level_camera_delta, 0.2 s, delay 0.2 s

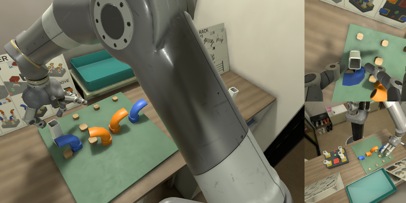R -320 551 471, -11 99 8, 62 0 79, 42, tips 0 -34 175, 30 119 162, 0 31 178, -30 124 157. Camera 706, 5 69 73, 100 -8 0

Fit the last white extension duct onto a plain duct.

R501528500500501501500t500500500i500506494m500500500r500500500
